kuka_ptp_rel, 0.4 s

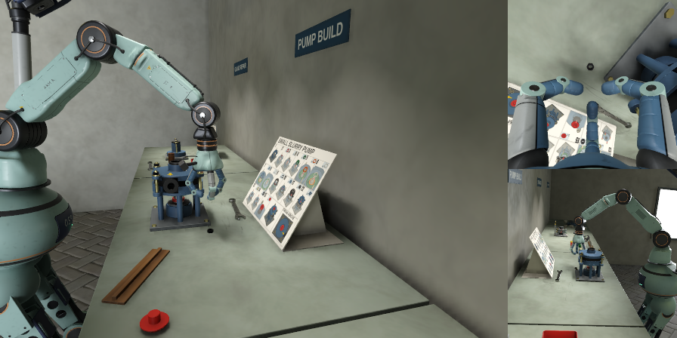R joints 19 39 87 3 50 -114, 534 -180 962, 0 1 -100, -7 100 0, 30, tips 0 -23 132, 20 12 132, -19 11 132. Torso joints 312. Base. Camera 412 -1108 1258, 27 94 -22, 96 -27 1

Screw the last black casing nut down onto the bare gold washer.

PTP_REL {A1 0.36, A2 7.11, A3 -1.24, A4 0.30, A5 -5.86, A6 -0.76}
